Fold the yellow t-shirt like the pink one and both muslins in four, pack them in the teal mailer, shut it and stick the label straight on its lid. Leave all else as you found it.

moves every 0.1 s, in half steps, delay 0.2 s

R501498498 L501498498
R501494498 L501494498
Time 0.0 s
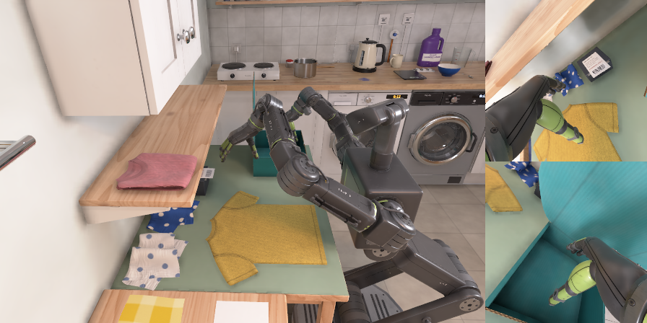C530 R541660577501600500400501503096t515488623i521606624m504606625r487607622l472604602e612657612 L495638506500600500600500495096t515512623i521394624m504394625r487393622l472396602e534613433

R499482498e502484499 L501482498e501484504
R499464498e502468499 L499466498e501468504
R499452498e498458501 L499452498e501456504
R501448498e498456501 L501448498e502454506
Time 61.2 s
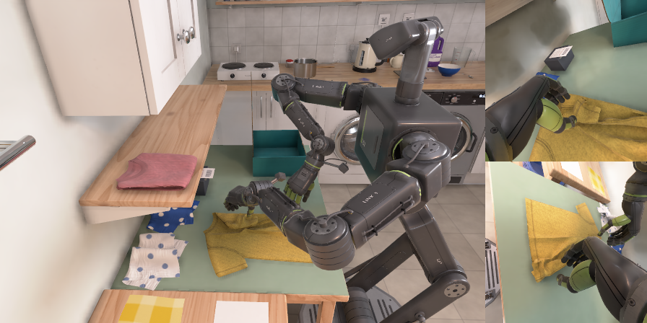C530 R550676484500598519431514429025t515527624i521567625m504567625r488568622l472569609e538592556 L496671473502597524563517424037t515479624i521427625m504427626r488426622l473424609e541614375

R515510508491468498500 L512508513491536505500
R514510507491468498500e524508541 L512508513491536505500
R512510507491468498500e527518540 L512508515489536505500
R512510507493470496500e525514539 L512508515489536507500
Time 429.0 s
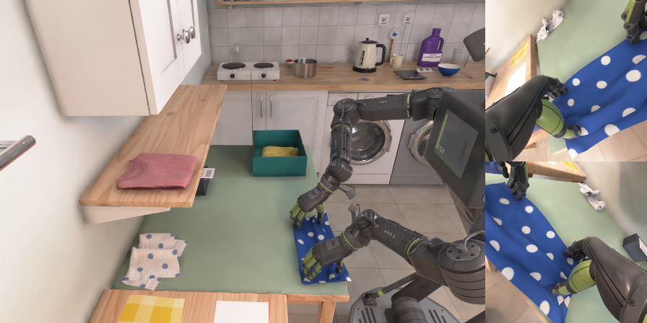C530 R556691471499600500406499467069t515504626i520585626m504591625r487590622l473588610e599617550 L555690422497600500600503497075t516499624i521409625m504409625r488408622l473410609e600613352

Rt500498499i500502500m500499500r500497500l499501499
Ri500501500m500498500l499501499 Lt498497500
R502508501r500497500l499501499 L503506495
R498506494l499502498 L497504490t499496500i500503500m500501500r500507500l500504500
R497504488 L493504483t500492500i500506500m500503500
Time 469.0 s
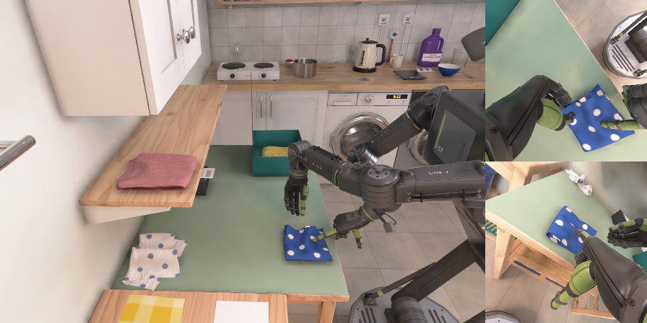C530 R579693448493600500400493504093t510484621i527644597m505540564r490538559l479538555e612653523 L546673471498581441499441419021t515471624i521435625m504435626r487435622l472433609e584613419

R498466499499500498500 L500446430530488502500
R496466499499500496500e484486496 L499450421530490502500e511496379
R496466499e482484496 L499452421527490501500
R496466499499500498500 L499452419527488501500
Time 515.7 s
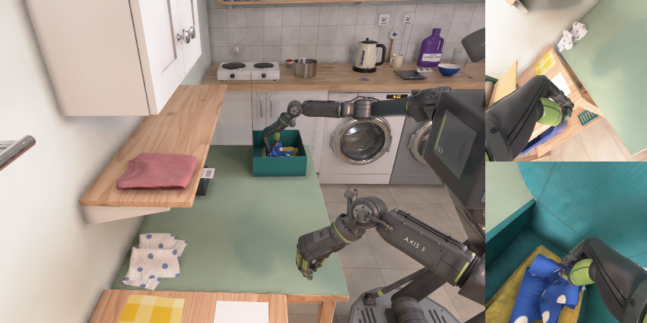C530 R527678588500600500400500502000t516539625i522552626m502548625r488547622l472585610e626624574 L539655395499600500599501487000t514460623i522451625m504451625r487449621l472447609e618613337

hold
hold
Li500498500
hold
R502498499
hold
R502496499
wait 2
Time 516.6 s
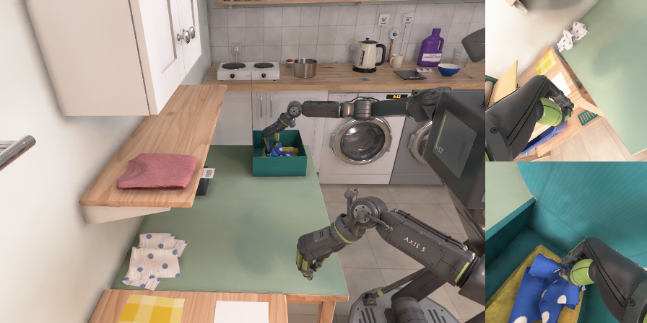C530 R527678588500600500400500502000t516539625i522552626m502548625r488547622l472585610e626625574 L539655395499600500599501487000t514461623i521452625m504451625r487449621l472447609e618613337

R510468499
R516440498500502500500
R522428498
R526430497
R529432498
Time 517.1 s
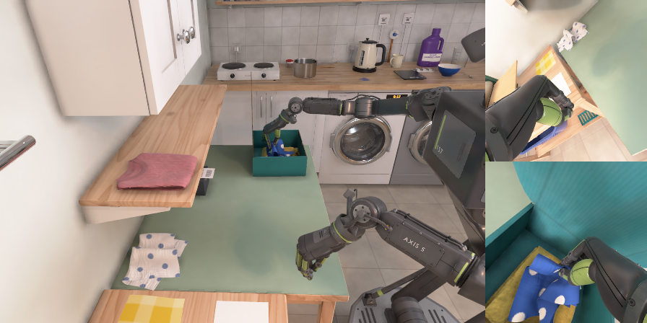C530 R529672588500600501400500502000t516539625i522552626m502548625r488547622l472585610e628622576 L539655395499600500599501487000t514461623i521452625m504451625r487449621l472447609e618613337

R530432496
R532434495
R534434497 Li501498500
R536436496 Lt500497499
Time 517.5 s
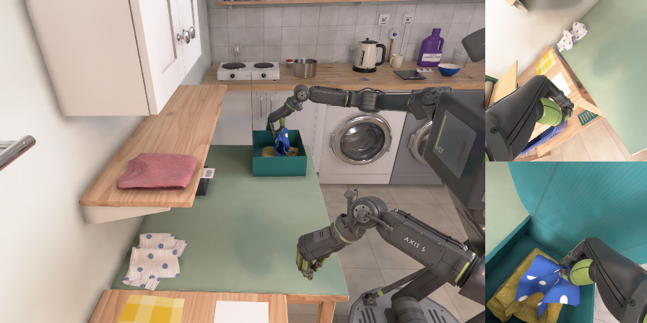C530 R534658588500600501400500503000t516539625i522552626m502548625r488547622l472585610e634617581 L539655395499600500599501487000t514461623i521452625m504451625r487449621l472447609e618613337

R538438496
R539438498
R541438497e529466515
R540440495e528468513
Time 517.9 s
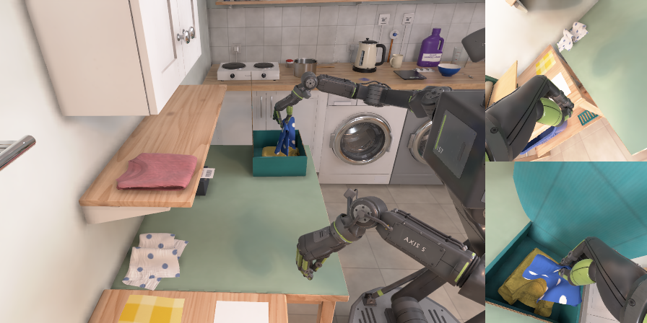C530 R542645587500600501400500503000t516539625i522552626m502548625r488547622l472585610e640612585 L539655395499600500599501487000t514461623i522452625m504451625r487449621l472447609e618613337

R542442495498500501500
R550454495
R561466496
R565474497
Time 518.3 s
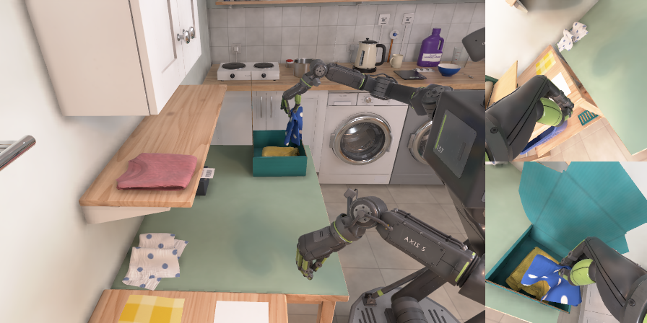C530 R550632587500600500400500503000t516539625i522552626m502548625r488547622l472585610e648605588 L539655395499600500599501487000t514461623i522452625m504451625r487449621l472447609e618613337

R567478496
R569488494500500500500
R571496493
R571500495500498500500
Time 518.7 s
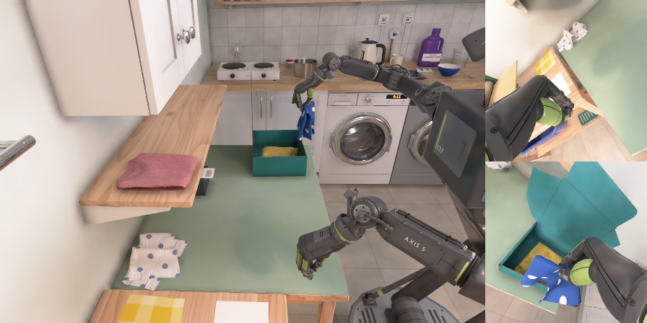C530 R564627587500600500400500503000t516539625i522552626m502548625r488547622l472585610e662596591 L539655395499600500599501487000t514461623i522452625m504451625r487449621l472447609e618613337

R569504496
R569508496
R565508495500500500500
R541504497 Li500498500
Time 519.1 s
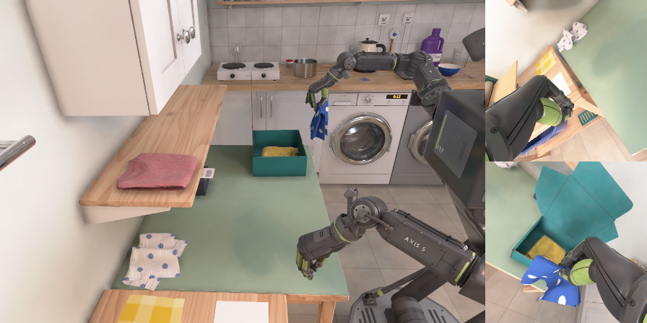C530 R579627586500600500400500502000t516539625i522552626m502548625r488547622l472585610e679580588 L539655395499600500599501487000t514461623i522452625m504451625r487449621l472447609e618613337

hold
R502498499
hold
hold
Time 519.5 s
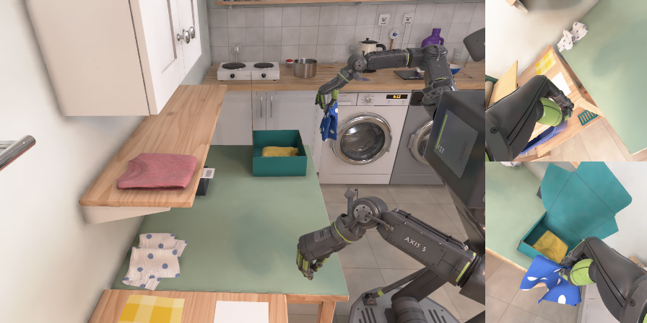C530 R588629585500600500400500503000t516539625i522552626m502548625r488547622l472585610e688574585 L539655394499600500599501487000t514461623i522452625m504451625r487449621l472447609e618613337

hold
hold
hold
hold
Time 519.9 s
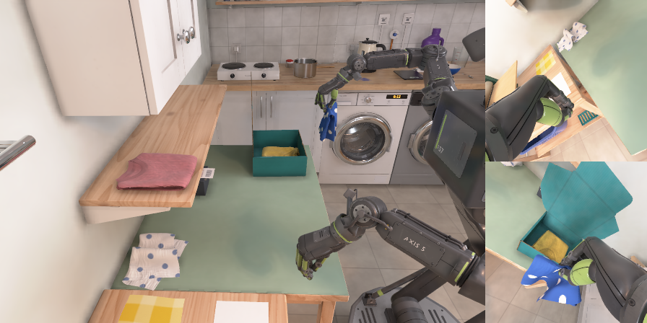C530 R588629586500600500400500502000t516539625i522552626m502548625r488547622l472585610e688575585 L539655395499600500599501487000t514461623i522452625m504451625r487449621l472447609e618613337

R503516497501500496500
R507534496500500494500
R508542498500500494500
R508540498500500494500
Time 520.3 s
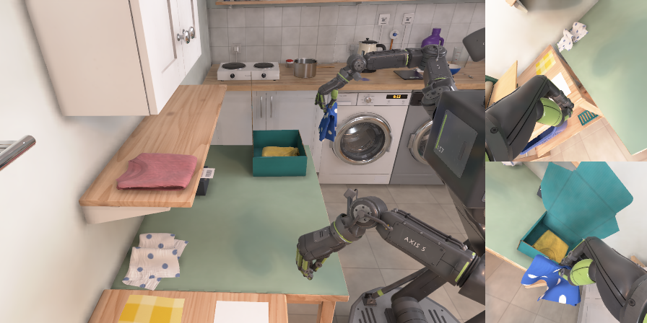C530 R588630586501600500400501503000t516539625i522552626m502548625r488547622l472585610e687575585 L539655395499600500599501487000t514461623i522452625m504451625r487449621l472447609e618613337

R510540497500500492500
R510540497500500492500
R506542498500500494500
R504542499500500494500
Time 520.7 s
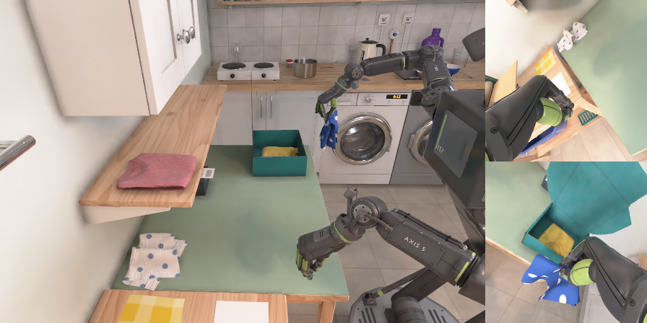C530 R590640585507600500400507502000t516539625i522552626m502548625r488547622l472585610e685575586 L539655395499600500599501487000t514461623i522452625m504451625r487449621l472447609e618613337

R504540499502500491500
R502540499501500489500
R499542498499500490500
R496540499500500492500
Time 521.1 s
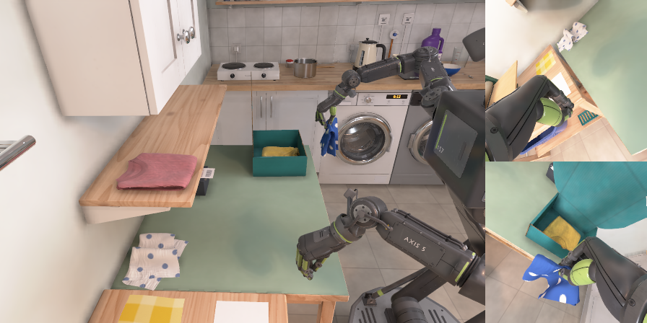C530 R591649585513599500401513502000t516540625i522552626m502548625r488547622l472585610e682577587 L539655395499600500599501487000t514461623i522452625m504451625r487449621l472447609e618613337

R491534498500500492500
R485526500500500494500
R473516499501500496500
R463508500
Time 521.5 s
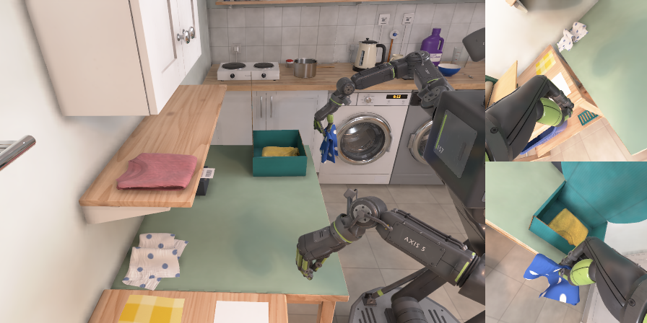C530 R590658585520598499402520502000t516540625i522552626m502548625r488547622l472585610e676582589 L539655395499600500599501487000t514461623i522452625m504451625r487449621l472447609e618613337

R459504501499502498500
R459502501499502496500
R459502501
R459502501
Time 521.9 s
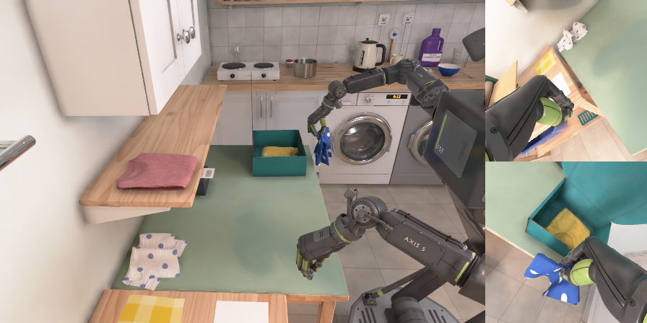C530 R582661585523597499403523502000t516540625i522552626m502548625r488547622l472585610e669590591 L539655395499600500599501487000t514461623i522452625m504451625r487449621l472447609e618613337

R458502499
R460502498
R461500500
R459500501500500500500
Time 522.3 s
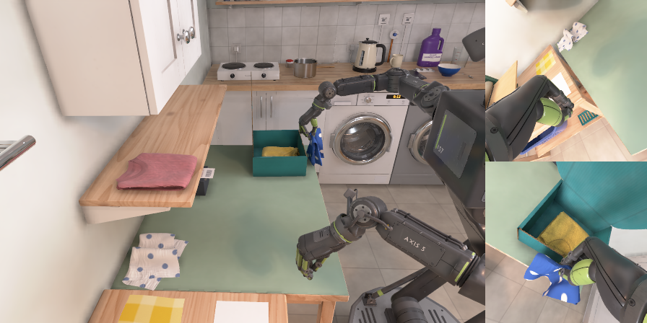C530 R573662586524597499403524503000t516540625i522552626m502548625r488547622l472585610e660600591 L539655395499600500599501487000t514461623i522452625m504451625r487449621l472447609e618613337

R459504501
R461504500
R461504500
R463504500
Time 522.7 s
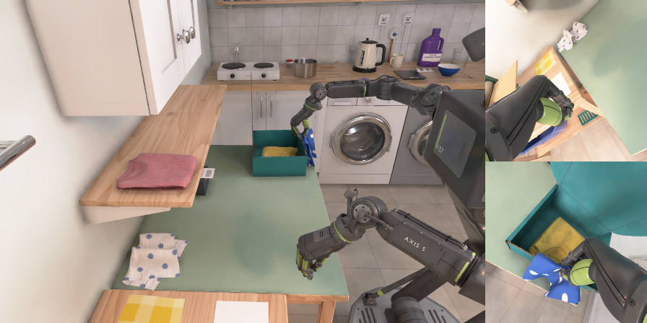C530 R563663586524597499403524502000t516540625i522552626m502548625r488547622l472585610e651607589 L539655395499600500599501487000t514461623i522452625m504451625r487449621l472447609e618613337

R477502498
hold
hold
R503496497500500500500
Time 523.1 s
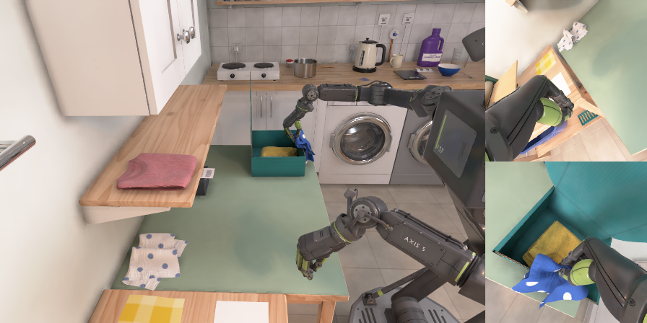C530 R555665586524597499403524502000t515540624i522552626m502548625r488547622l472585610e643612586 L539655395499600500599501487000t514461623i522452625m504451625r487449621l472447609e618613337

hold
hold
hold
R502498499
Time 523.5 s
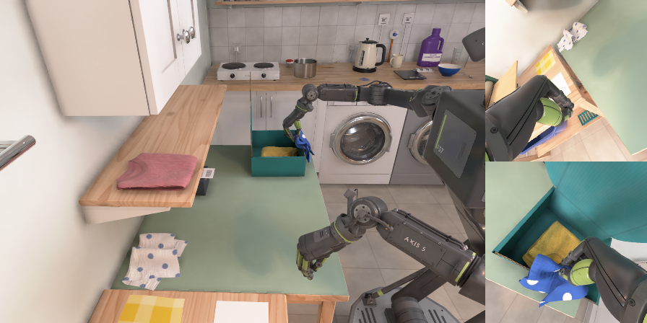C530 R555664586524597499403524502000t515540624i522552626m502548625r488547622l472585610e643612586 L539655395499600500599501487000t514461623i522452625m504451625r487449621l472447609e618613337

hold
hold
hold
hold
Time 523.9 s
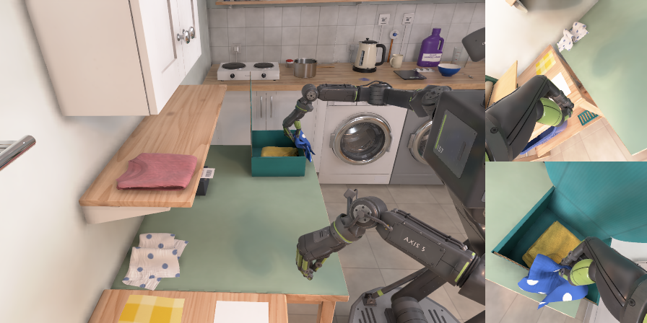C530 R555665586524597499403524502000t515540624i522552626m502548625r488547622l472585610e643612586 L539655395499600500599501487000t514461623i522452625m504451625r487449621l472447609e618613337

R491500498e484500496
R479502499e477502492
R473504499
R475504500501500502500
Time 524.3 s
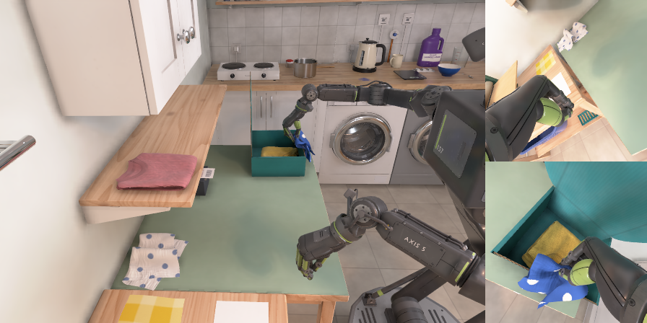C530 R555665587524597499403524503000t515540624i522552626m502548625r488547622l472585610e642612586 L539655395499600500599501487000t514461623i522452625m504451625r487449621l472447609e618613337

R475504500
R475504500499500502500
R477506500499500504500
R477508500
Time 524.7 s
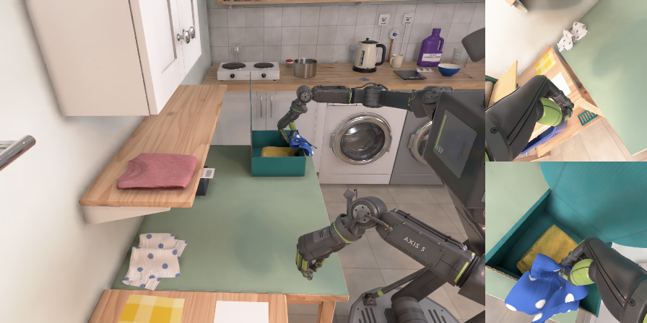C530 R548666587524597499403524502000t515540624i522552626m502548625r488547622l472585610e636614583 L539655395499600500599501487000t514461623i522452625m504451625r487449621l472447609e618613337

R477508500501500504500
R477508498
R477508500501500504500
R479508499
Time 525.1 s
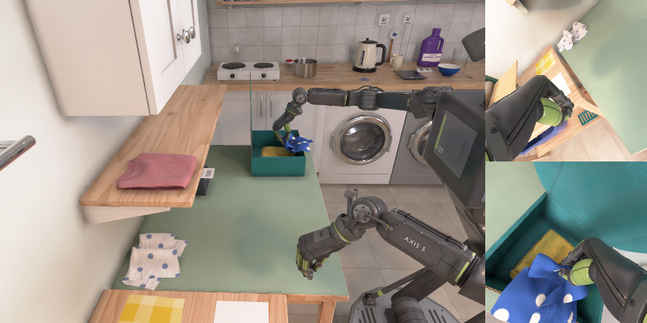C530 R543668587521598499402521502000t515540624i522552626m502548625r488547622l472585610e632616581 L539655395499600500599501487000t514461623i522452625m504451625r487449621l472447609e618613337

R489504499
R499500498501500502500
hold
hold
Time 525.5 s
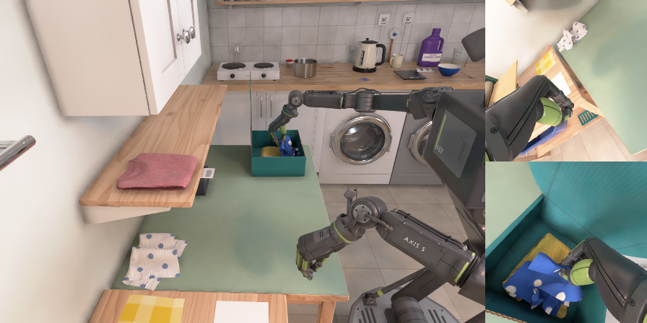C530 R538670587520598499402520502000t515540624i522552626m502548625r488547622l472585610e627617578 L539655395499600500599501487000t514461623i522452625m504451625r487449621l472447609e618613337

hold
hold
Lt501496499
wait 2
R492502500501500502500
R482506501501500504500
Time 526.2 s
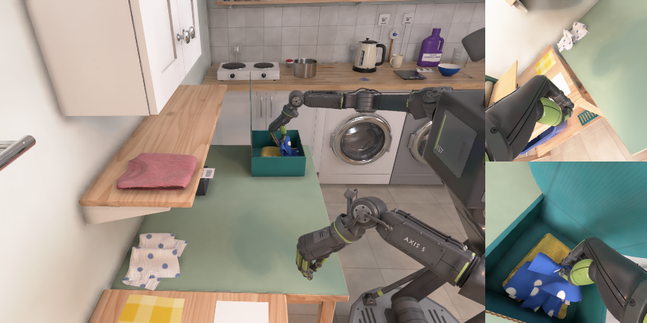C530 R538670587519598499402519502000t515540624i522552626m502548625r488547622l472585610e628617578 L539655395499600500599501487000t514460623i522451625m504451625r487449621l472447609e618613337

R475508500502500506500
R477508500500500508500
R479510499500500508500
R482514501502500508500 Li500499500
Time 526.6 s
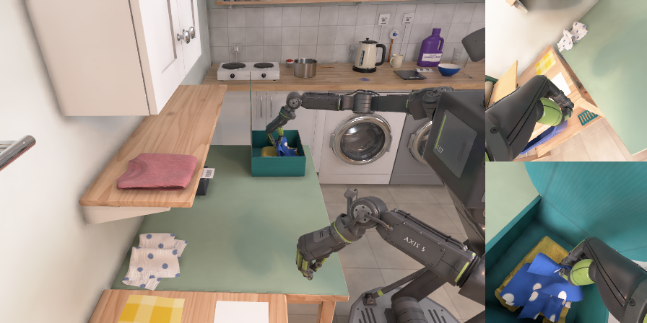C530 R534672587516599500401516502000t515540624i522552626m502548625r488547622l472585610e625618576 L539655395499600500599501487000t514460623i522451625m504451625r487449621l472447609e618613337

R481516499502500508500
R484516500500500508500
R484516500501500510500
R485516500501500510500
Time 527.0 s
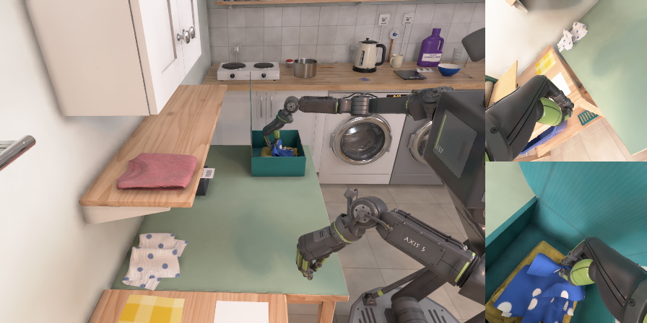C530 R529676588511599500401511502000t515540624i522552626m502548625r488547622l472585610e622620574 L539655395499600500599501487000t514460623i522452625m504451625r487449621l472447609e618613337

R493510498
R499500498 Lt501497499
Li500498500
hold
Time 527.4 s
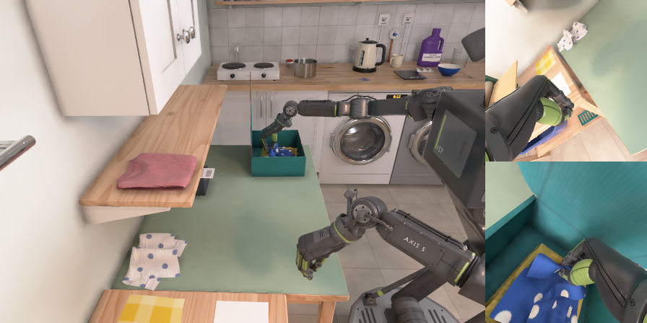C530 R526679588505600500400505502000t515540624i522552626m502548625r488547622l472585610e621622572 L539655395499600500599501487000t514460623i522452625m504451625r487449621l472447609e618613337

hold
Rt505538479i496475487l500499500
Rt503527486i497484492m502495496r499504500l500496500
Rt501505496i499501498m502509500r499511501l500491500
Rt500488500i497514500m501517501r500515500l499490500
Rt500484501i495517500m501513499r501515500l500493500
Rt500484502i498514500m501511500r501510499l501494499
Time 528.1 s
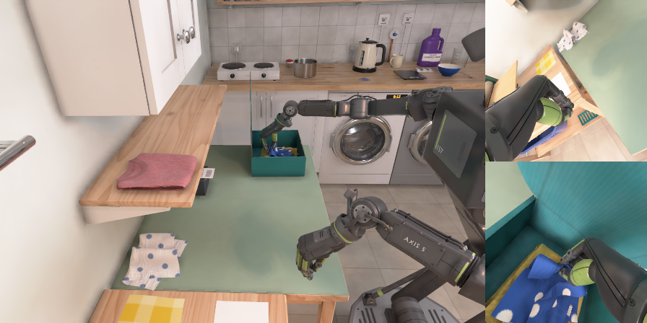C530 R526679588505600500400505502000t515542623i526552625m503551625r487552622l472580610e621622572 L539655394499600500599501487000t514460623i521452625m504451625r487449621l472447609e618613337

Rt500494501i499505500m501505500
Ri500499500r500502500
Rt500501500i500498500l500499500
hold
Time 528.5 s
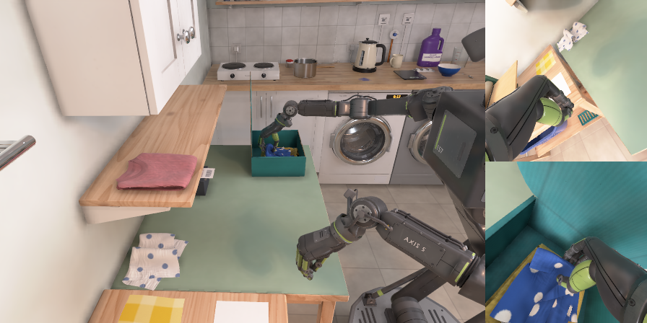C530 R526679588505600500400505502027t515526624i521569625m504567625r488567621l473570609e621622572 L539655395499600500599501487000t514460623i521452625m504451625r487449621l472447609e618613337

Lt500497499
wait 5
R499494498501500510500
R497490497501500518500
R496486499502500522500
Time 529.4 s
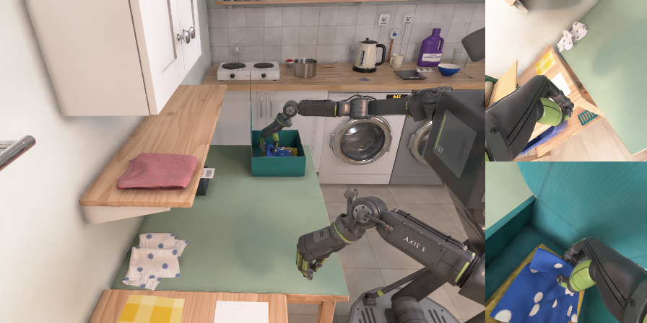C530 R526679588505600500400505502026t515527624i521567625m504567625r488567622l473569609e621622572 L539655395499600500599501487000t514460623i521452625m504451625r487449621l472447609e618613337

R494482500502500522500
R492482500502500522500
R492482500502500522500
R494482500501500520500
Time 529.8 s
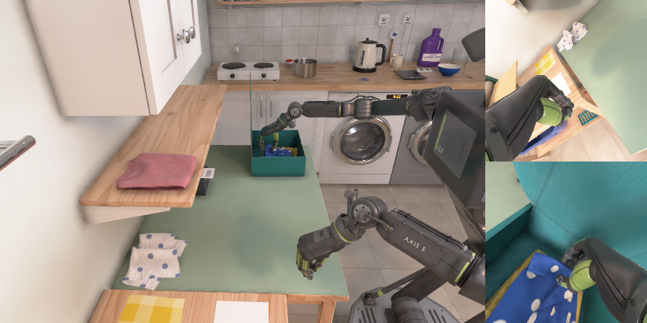C530 R524677587490600500400490502026t515527624i521567625m504567625r488567622l473569609e627624575 L539655395499600500599501487000t514460623i521452625m504451625r487449621l472447609e618613337

R496480501501500520500 Li501498500
R496478499502500522500
R498480499502500522500
R504478499500500516500
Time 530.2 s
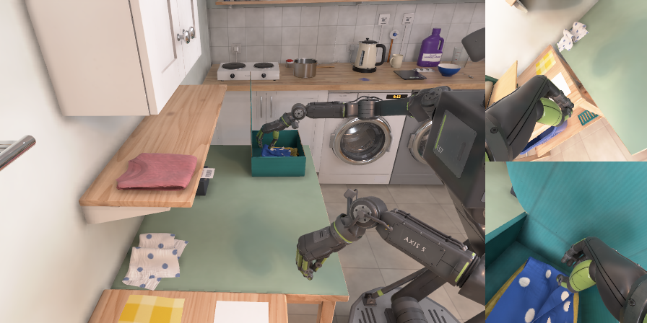C530 R521673588475597501403475502026t515527624i521567625m504567625r488567622l473569609e632625577 L539655395499600500599501487000t514460623i521452625m504451625r487449621l472447609e618613337

R508476498499500511500
R510476497
R514476498501500502500
R516476498
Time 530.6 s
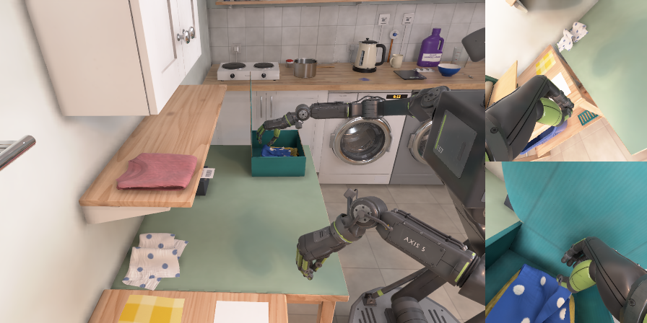C530 R521669588463593501407463502026t515527624i521567625m504567625r488567622l473569609e636625579 L539655395499600500599501487000t514460623i522452625m504451625r487449621l472447609e618613337

R516476498 Lt501497499i500498500
R515476496
R516476498
hold
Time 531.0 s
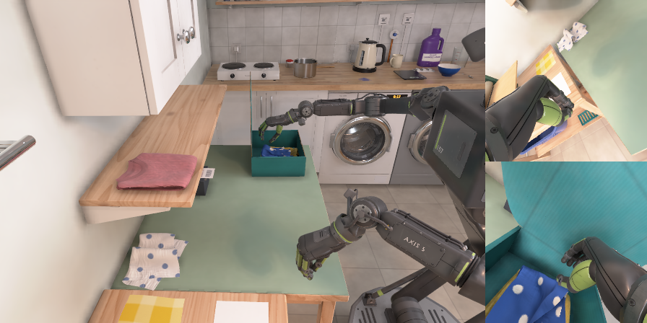C530 R524664587462593502407462502026t515527624i521567625m504567625r488567622l473569609e640623582 L539655395499600500599501487000t514460623i522452625m504451625r487449621l472447609e618613337

R504494499
hold
hold
R520494488500500492500t500505500i500495500m500495500r500495500l500495500e506482509
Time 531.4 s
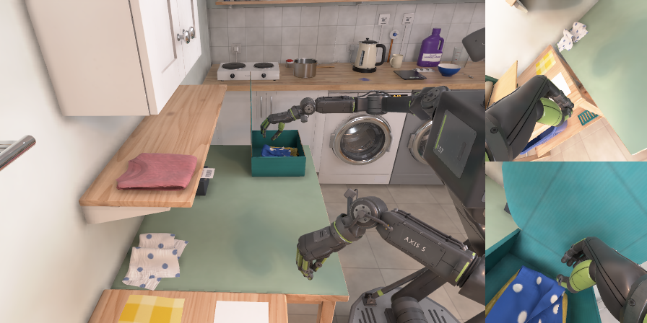C530 R525662587462593501407462502026t515527624i521567625m504567625r488567622l473569609e642621583 L539655395499600500599501487000t514460623i522452625m504451625r487449621l472447609e618613337

R535490478499500482500e514474513
R543488474501500479500t500505500i500495500m500495500r500495500l500495500
R542492472501500479500t500504500i500494500m500495500r500495500l500496500
R540496473498500478500t500504500i500495500m500495500r500495500l500496500
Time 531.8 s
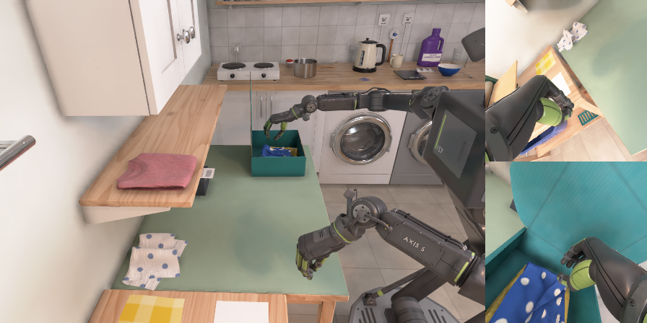C530 R530661585470596501405470502017t515531624i521562625m504563625r488563622l473565609e644618584 L539655395499600500599501487000t514460623i522452625m504451625r487449621l472447609e618613337

R538500473498500478500t500504500i500494500m500495500r500495500l500496500
R535510470499500480500t500504500i500494500m500495500r500495500l500496500
R535518468499500482500t500504500i500494500m500495500r500495500l500496500
R535522468499500480500t500505500m500495500r500495500l500495500
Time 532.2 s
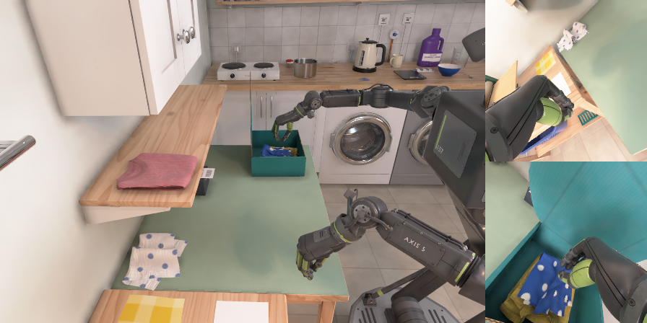C530 R539661579486599501401486502006t515536624i521556626m504557625r488557622l472560609e646615586 L539655395499600500599501487000t514460623i522452625m504451625r487449621l472447609e618613337

R531520471499500482500t500505500m500496500l500495500
R520512480499500488500i500498499m500499500
Rt501510496i500493497m500497498
Rt502522491i499487495m500494497
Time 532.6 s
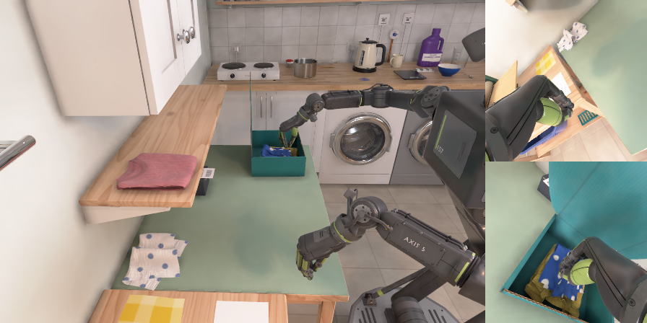C530 R547666573499600501400499502000t515540625i521552626m504551626r488552622l472554609e647615586 L539655395499600500599501487000t514460623i522452625m504451625r487449621l472447609e618613337

Rt501515494i499491496m500496498
Rt501505498i499495498m500499500
Rt501501500i499497499m500500501
R502498499t500501499i500497499
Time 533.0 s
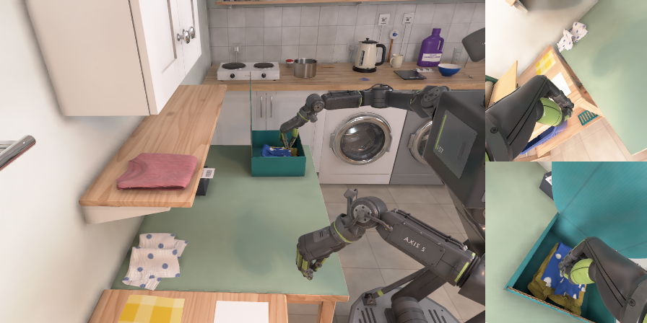C530 R547666573501600500400501502000t515544623i521551626m504549624r488551622l472553609e646615586 L539655395499600500599501487000t514460623i522452625m504451625r487449621l472447609e618613337

R502508501505500495500
R505518503511502489500m500500499
R505522503513502486500
R505522503512502484500
R507524502514502484500
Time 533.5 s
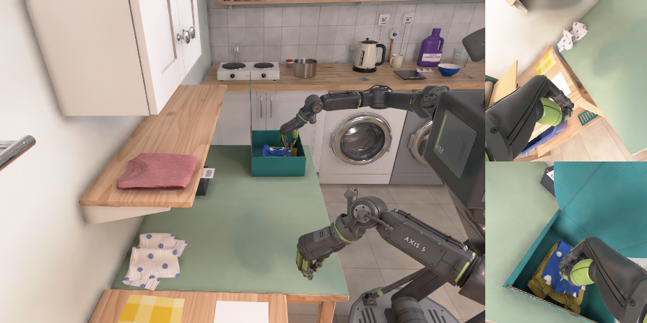C530 R547669573505600504400505503000t515541624i522551626m504549625r488551622l472553609e645616585 L539655395499600500599501487000t514460623i522452625m504451625r487449621l472447609e618613337

R507522502514502484500 Li500498500
R507524504512502484500
R505524505513502486500
R505524505511500489500
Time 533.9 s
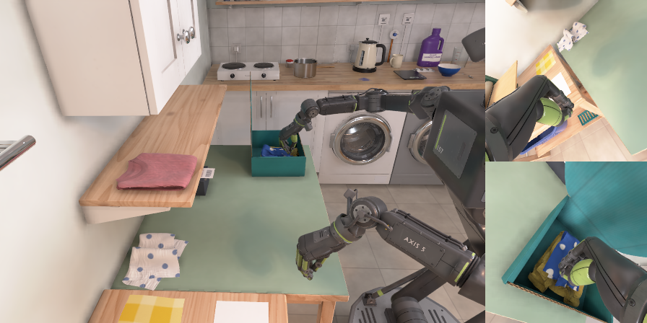C530 R549674575517598514401516505000t515542624i522551626m504550625r488551622l472553609e640619583 L539655395499600500599501487000t514460623i522452625m504451625r487449621l472447609e618613337

R506526507508500490500
R507528511505500495500
R507530511
R504518507t501509497i499491497m500498499r500496500l500496500
